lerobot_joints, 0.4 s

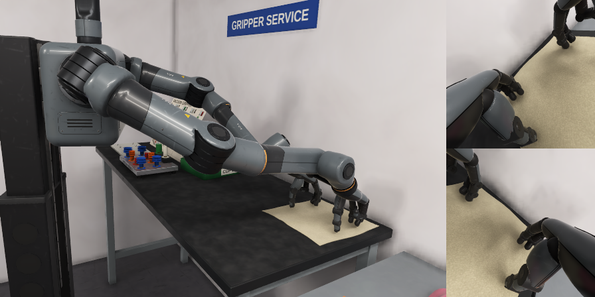R joints 54 27 -48 49 59 -43 0, 761 -166 24, 1 3 -100, 91 42 2, 63, tips 17 7 124, 27 87 125, 6 87 125, -13 40 67. L joints 77 22 -103 65 47 -50 95, 704 2 23, 2 0 -100, -99 -13 -2, 68, tips 17 -4 123, 27 -88 124, 6 -89 124, -13 -41 66. Torso joints 723. Base. Camera 224 -979 452, 19 95 -24, 98 -19 4
{"right_j1.pos": 54.1, "right_j2.pos": 27.1, "right_j3.pos": -48.1, "right_j4.pos": 49.3, "right_j5.pos": 59.0, "right_j6.pos": -43.0, "right_j7.pos": -0.2, "right_grip.pos": 66, "right_thumb_x.pos": 17.1, "right_thumb_y.pos": 6.8, "right_thumb_z.pos": 123.6, "right_index_x.pos": 27.2, "right_index_y.pos": 87.0, "right_index_z.pos": 124.7, "right_middle_x.pos": 5.6, "right_middle_y.pos": 86.6, "right_middle_z.pos": 124.5, "right_ring_x.pos": -13.1, "right_ring_y.pos": 40.5, "right_ring_z.pos": 66.8, "left_j1.pos": 77.3, "left_j2.pos": 21.9, "left_j3.pos": -103.2, "left_j4.pos": 65.0, "left_j5.pos": 46.5, "left_j6.pos": -50.1, "left_j7.pos": 95.1, "left_grip.pos": 71, "left_thumb_x.pos": 16.9, "left_thumb_y.pos": -4.3, "left_thumb_z.pos": 123.2, "left_index_x.pos": 27.4, "left_index_y.pos": -88.2, "left_index_z.pos": 124.2, "left_middle_x.pos": 5.6, "left_middle_y.pos": -88.9, "left_middle_z.pos": 124.5, "left_ring_x.pos": -13.1, "left_ring_y.pos": -40.6, "left_ring_z.pos": 66.4, "t1.pos": 722.8, "forward.pos": 0.0, "left.pos": 0.0, "turn_left.pos": 0.0}

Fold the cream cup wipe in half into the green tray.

{"right_j1.pos": 54.3, "right_j2.pos": 25.8, "right_j3.pos": -48.3, "right_j4.pos": 46.7, "right_j5.pos": 59.6, "right_j6.pos": -41.6, "right_j7.pos": -1.7, "right_grip.pos": 66, "right_thumb_x.pos": 17.2, "right_thumb_y.pos": 6.7, "right_thumb_z.pos": 123.6, "right_index_x.pos": 27.0, "right_index_y.pos": 87.2, "right_index_z.pos": 124.7, "right_middle_x.pos": 5.6, "right_middle_y.pos": 85.9, "right_middle_z.pos": 124.5, "right_ring_x.pos": -13.4, "right_ring_y.pos": 40.4, "right_ring_z.pos": 66.6, "left_j1.pos": 76.3, "left_j2.pos": 20.7, "left_j3.pos": -103.4, "left_j4.pos": 63.0, "left_j5.pos": 46.0, "left_j6.pos": -49.2, "left_j7.pos": 95.1, "left_grip.pos": 71, "left_thumb_x.pos": 17.0, "left_thumb_y.pos": -4.2, "left_thumb_z.pos": 123.2, "left_index_x.pos": 27.0, "left_index_y.pos": -88.4, "left_index_z.pos": 124.2, "left_middle_x.pos": 5.6, "left_middle_y.pos": -88.9, "left_middle_z.pos": 124.5, "left_ring_x.pos": -13.5, "left_ring_y.pos": -40.6, "left_ring_z.pos": 66.0, "t1.pos": 722.8, "forward.pos": 0.2, "left.pos": 0.0, "turn_left.pos": 0.0}
